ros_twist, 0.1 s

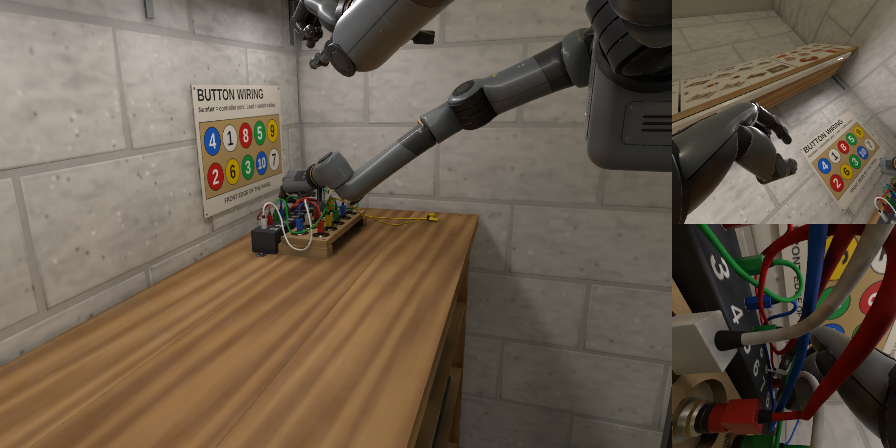R 813 -275 938, 32 -68 -66, 95 18 27, 0, tips 15 35 108, 25 56 111, 6 45 64, -14 43 56. L 538 124 1293, 71 -41 -57, -49 29 -82, 12, tips 17 -27 123, 25 -66 125, 6 -43 74, -13 -40 66. Base. Camera 152 841 1226, 42 -87 -27, -90 -43 -2

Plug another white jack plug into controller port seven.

right_twist: {linear: {x: -0.003, y: 0.026, z: -0.002}, angular: {x: 0.63, y: 0.19, z: 0.05}}
right_gripper: {position: 0.001}
right_thumb: {thumb_x: 0.008, thumb_y: 0.021, thumb_z: -0.009}
right_index: {index_x: 0.000, index_y: -0.020, index_z: -0.010}
right_middle: {middle_x: 0.000, middle_y: 0.000, middle_z: 0.000}
right_ring: {ring_x: 0.000, ring_y: 0.000, ring_z: 0.000}
left_twist: {linear: {x: 0.000, y: 0.000, z: 0.000}, angular: {x: 0.00, y: 0.00, z: 0.00}}
left_gripper: {position: 0.012}
left_thumb: {thumb_x: 0.000, thumb_y: 0.000, thumb_z: 0.000}
left_index: {index_x: 0.000, index_y: 0.000, index_z: 0.000}
left_middle: {middle_x: 0.000, middle_y: 0.000, middle_z: 0.000}
left_ring: {ring_x: 0.000, ring_y: 0.000, ring_z: 0.000}
cmd_vel: {linear: {x: 0.000, y: 0.000}, angular: {z: 0.00}}
